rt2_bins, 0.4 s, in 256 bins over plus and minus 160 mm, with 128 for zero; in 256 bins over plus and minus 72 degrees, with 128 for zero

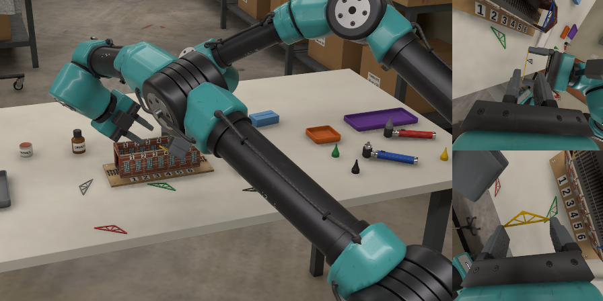R 744 6 109, 6 60 -80, 76 -55 -35, 75. L 783 74 161, -18 -72 -67, -9 -66 74, 26. Camera -307 872 784, 64 -62 -45, -69 -72 1

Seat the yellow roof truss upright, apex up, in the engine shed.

0 129 135 134 135 118 138 63 112 110 107 128 128 128 184
